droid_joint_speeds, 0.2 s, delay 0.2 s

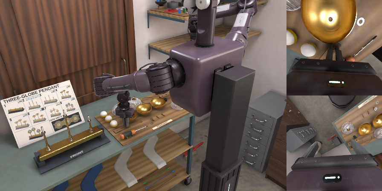R joints -23 129 23 109 -76 32 156, 424 -370 364, -7 -3 -100, 48 88 -6, 110. L joints 71 26 -103 72 -65 -10 -103, 507 149 32, 0 0 -100, -85 -53 0, 8. Torso joints 855. Base. Camera -572 752 933, 72 -50 -49, -59 -81 -4

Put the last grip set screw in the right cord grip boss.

[0.01, 0.00, 0.00, 0.01, 0.00, 0.00, 0.00, 0.00, 0.17, 0.21, 0.14, 0.41, -0.19, 0.00, 0.21, 1.00, 0.000, 0.000, 0.000, 0.00]
